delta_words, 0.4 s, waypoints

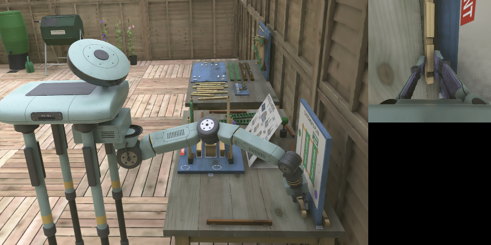R 448 933 1283, 32 92 22, 95 -30 -12, 18. Base. Camera 962, -2 39 92, 100 4 0

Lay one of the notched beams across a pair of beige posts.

R left 16 up 23 tipaway 0 close 18 B500501500
